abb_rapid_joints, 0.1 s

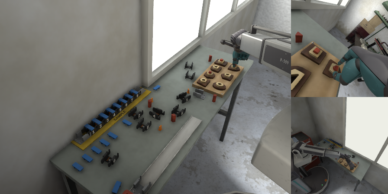R joints 33 75 186 -31 -50 56, 629 -453 55, 0 1 -100, 27 -96 -1, 10, tips 16 27 121, 15 69 123, 7 34 77, -9 29 70, -18 32 61. Torso joints 689. Base. Camera -45 686 761, 64 -46 -62, -59 -81 0
MoveAbsJ [33.2,74.5,185.6,-30.7,-50.0,56.2], vmax, fine, tool0;
g_MoveTo 9.6;
Set_thumb [16.0,26.7,121.5];
Set_index [14.9,68.6,122.9];
Set_middle [6.8,34.0,77.3];
Set_ring [-8.5,29.3,69.9];
Set_little [-17.9,31.5,60.8];
Set_torso [689.3];
Set_base [0.0,0.0,0.0];

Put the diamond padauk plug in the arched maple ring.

MoveAbsJ [33.0,75.1,181.6,-30.6,-50.7,56.3], vmax, fine, tool0;
g_MoveTo 10.8;
Set_thumb [15.8,26.0,121.4];
Set_index [14.8,68.5,122.9];
Set_middle [6.3,35.4,85.1];
Set_ring [-8.5,31.3,74.8];
Set_little [-17.5,31.6,66.2];
Set_base [0.0,0.2,0.0];
